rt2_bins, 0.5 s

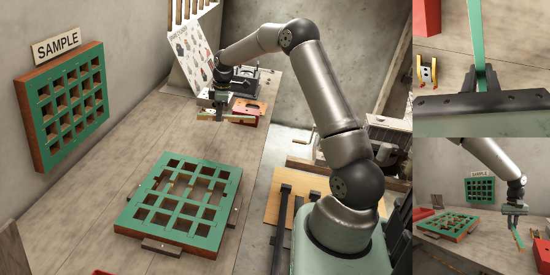R 451 -460 67, 0 0 -100, -26 97 0, 15. Camera 253 676 690, 17 -83 -53, -97 -25 7

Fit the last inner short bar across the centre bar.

0 134 217 130 127 127 113 255
